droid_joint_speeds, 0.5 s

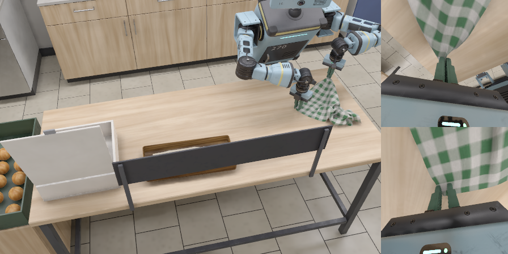R joints 119 25 -98 101 88 -82 -47, 488 -77 14, 0 1 -100, 84 54 1, 14. L joints 120 48 -88 136 94 -92 39, 348 175 73, -5 1 -100, -75 -66 4, 2. Torso joints 362. Base. Camera 1804 -965 1386, -69 14 -71, 23 97 -3

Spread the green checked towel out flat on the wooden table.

[0.00, 0.00, 0.00, -0.01, 0.00, -0.01, -0.01, 0.95, 0.00, 0.00, 0.00, 0.00, 0.00, 0.00, 0.00, 1.00, 0.000, 0.000, 0.000, 0.000]
